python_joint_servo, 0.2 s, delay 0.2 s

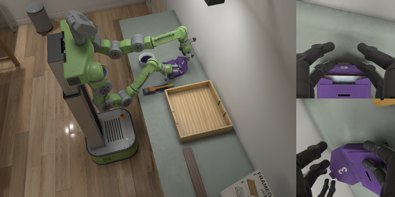R joints -22 -8 55 82 138 99 5, 622 -29 61, 74 9 -67, -66 31 -68, 59, tips 18 -38 147, 18 37 146, -18 38 147, -18 -38 147. L joints -12 59 34 16 32 -114 147, 749 81 99, 27 4 -96, 15 -99 0, 37, tips 18 27 146, 18 -26 147, -18 -27 146, -18 27 147. Torso joints 535. Base. Camera 197 -1199 1429, 10 59 -80, 97 -25 -7
right.servo_j([-0.392, -0.139, 0.955, 1.436, 2.411, 1.723, 0.085])
right.gripper.move(0.059)
right.move_thumb(0.018, -0.038, 0.147)
right.move_index(0.018, 0.037, 0.146)
right.move_middle(-0.018, 0.038, 0.147)
right.move_ring(-0.018, -0.038, 0.147)
left.servo_j([-0.208, 1.033, 0.589, 0.272, 0.561, -1.991, 2.568])
left.gripper.move(0.037)
left.move_thumb(0.018, 0.027, 0.146)
left.move_index(0.018, -0.026, 0.147)
left.move_middle(-0.018, -0.027, 0.146)
left.move_ring(-0.018, 0.027, 0.147)
torso.move(0.535)
base.move(0.000, 0.000, 0.000)

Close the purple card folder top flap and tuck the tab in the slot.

right.servo_j([-0.396, -0.139, 0.948, 1.431, 2.405, 1.715, 0.088])
right.gripper.move(0.062)
right.move_index(0.018, 0.039, 0.146)
right.move_middle(-0.018, 0.048, 0.147)
left.servo_j([-0.171, 0.961, 0.669, 0.280, 0.634, -2.091, 2.606])
left.gripper.move(0.038)
left.move_index(0.018, -0.027, 0.147)
